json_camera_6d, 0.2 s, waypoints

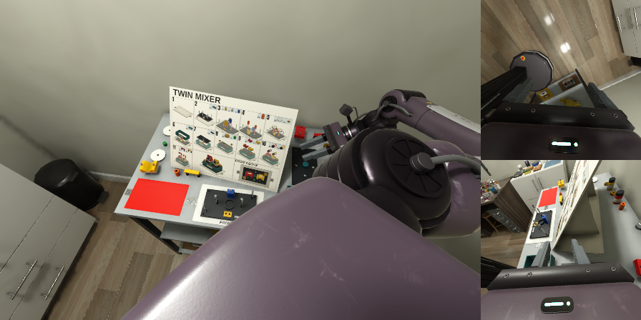R 208 -27 659, -85 35 41, 5 -71 70, 42. L -415 354 356, 0 57 82, -72 -57 39, 110. Base. Head -46 56. Camera 687, 0 -57 -83
{"right": {"position": [0.208, -0.027, 0.659], "rotation": [-0.531, -0.616, -0.581, 0.050, -0.708, 0.704], "gripper": 0.042}, "left": {"position": [-0.415, 0.354, 0.356], "rotation": [-0.692, 0.592, -0.413, -0.722, -0.571, 0.391], "gripper": 0.110}, "base": [0.000, 0.000, 0.000], "head": [-0.807, 0.969]}

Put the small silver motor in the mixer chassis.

{"right": {"position": [0.207, -0.027, 0.660], "rotation": [-0.458, -0.865, -0.206, 0.283, -0.361, 0.889], "gripper": 0.042}, "left": {"position": [-0.415, 0.354, 0.356], "rotation": [-0.692, 0.593, -0.412, -0.722, -0.571, 0.391], "gripper": 0.110}, "base": [0.000, 0.000, 0.000], "head": [-0.804, 0.969]}
